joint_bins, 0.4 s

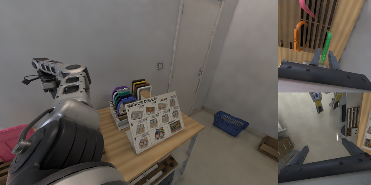R joints 127 37 -90 113 -54 98 -101, 323 -110 405, 0 0 -100, 0 100 0, 110. L joints 128 73 56 44 81 95 55, -32 768 285, 0 0 -100, 7 100 0, 26. Torso joints 477. Base. Head 55 25. Camera 93 75 563, 52 74 -42, 82 -57 0

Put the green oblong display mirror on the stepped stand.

128 128 128 128 128 128 128 255 113 131 169 122 113 109 138 60 128 128 128 128 128 128
